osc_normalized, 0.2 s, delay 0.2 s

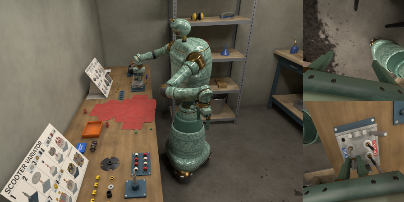R 386 -292 80, 1 2 -100, 98 -20 0, 19. L 154 573 83, 0 0 -100, 0 -100 0, 110. Base. Camera 711 1599 832, -20 -87 -46, -97 24 -4

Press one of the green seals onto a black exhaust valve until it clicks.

[0.005, -0.006, 0.187, 0.001, 0.001, -0.013, 0.66, 0.000, 0.000, 0.000, 0.000, 0.000, 0.000, -1.00, 0.000, 0.000, 0.000]
